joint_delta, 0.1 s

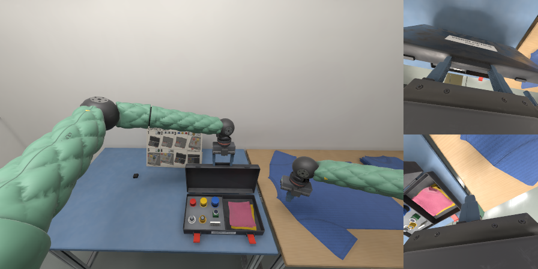R joints 81 73 -105 122 -106 71 -108, 590 -404 188, 0 0 -100, -34 -94 0, 0. L joints 92 16 -107 92 99 -76 -106, 739 -98 266, -14 0 -99, 1 -100 0, 80. Torso joints 861. Base. Camera 154 -3 840, 83 2 -55, 2 -100 0

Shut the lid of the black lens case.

L511509491556455519550490 B500500500
